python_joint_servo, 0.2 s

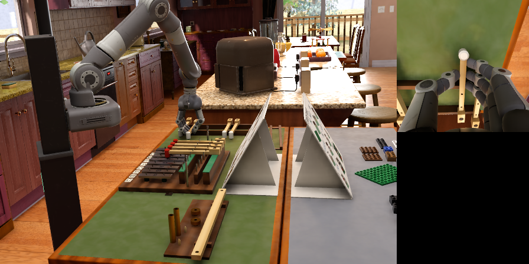R joints -1 45 24 107 -36 42 -117, 540 195 45, -5 3 -100, -82 56 6, 11, tips 0 -18 176, 30 15 179, 0 16 178, -30 16 178. Torso joints 788. Base. Camera -164 -1785 627, 34 90 -27, 93 -37 -6
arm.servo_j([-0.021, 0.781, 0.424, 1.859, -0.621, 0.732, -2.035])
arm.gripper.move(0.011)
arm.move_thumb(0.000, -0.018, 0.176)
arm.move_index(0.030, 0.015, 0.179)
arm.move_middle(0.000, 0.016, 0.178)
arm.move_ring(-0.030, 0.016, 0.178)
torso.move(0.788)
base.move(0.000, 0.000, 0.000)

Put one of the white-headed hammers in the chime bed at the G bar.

arm.servo_j([-0.014, 0.762, 0.434, 1.862, -0.616, 0.751, -2.046])
arm.gripper.move(0.000)
arm.move_thumb(0.000, -0.011, 0.174)
arm.move_index(0.030, 0.012, 0.177)
arm.move_middle(0.000, 0.013, 0.177)
arm.move_ring(-0.030, 0.013, 0.177)
